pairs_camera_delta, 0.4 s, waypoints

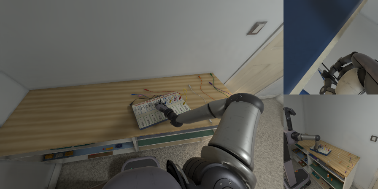R 140 58 718, 16 -55 82, -99 -13 10, 1, tips 14 29 90, 16 47 91, 5 38 53, -8 37 47. Base. Head -8 52. Camera 674, 0 -61 -79

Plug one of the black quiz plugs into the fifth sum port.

position x=+1 y=+4 z=+0 rotation rx=-0.3 ry=+0.1 rz=+0.0 grip=-1 thumb thumb_x=+3 thumb_y=+15 thumb_z=-7 index index_x=+2 index_y=-15 index_z=-11 middle middle_x=+0 middle_y=+0 middle_z=+1 ring ring_x=+0 ring_y=-1 ring_z=+0 | base forward=+0 left=+0 turn_left=+0.0
